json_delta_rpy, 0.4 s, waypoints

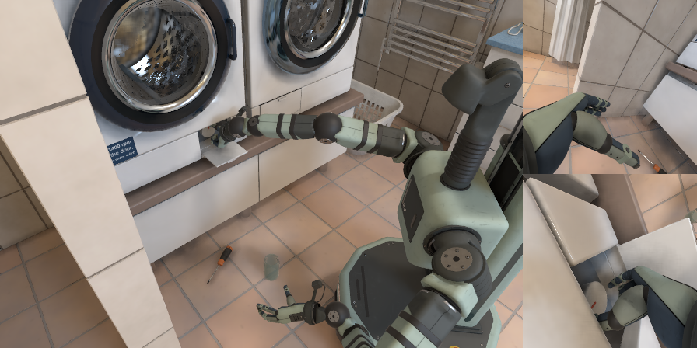R 766 -376 603, 84 -53 -8, -14 -7 -99, 40, tips 16 3 105, 13 73 106, 6 38 53, -8 36 47. L 484 135 372, 60 -72 -34, -74 -67 12, 81, tips 13 10 103, 18 -89 104, 3 -89 105, -11 -90 102. Camera 444 700 1380, 9 -74 -67, -99 -12 -1

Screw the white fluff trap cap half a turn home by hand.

{"right": {"position": {"x": -50.3, "y": 44.0, "z": 17.0}, "rotation": {"roll": 5.0, "pitch": 0.4, "yaw": -0.8}, "grip": 0.63, "thumb": {"thumb_x": -2.0, "thumb_y": -7.0, "thumb_z": 0.0}, "index": {"index_x": 0.0, "index_y": 9.0, "index_z": 0.0}, "middle": {"middle_x": 0.0, "middle_y": -1.4, "middle_z": 7.8}, "ring": {"ring_x": 0.1, "ring_y": -1.9, "ring_z": 7.4}}, "left": {"position": {"x": 0.0, "y": 0.2, "z": 0.3}, "rotation": {"roll": 0.0, "pitch": -0.1, "yaw": 0.0}}}
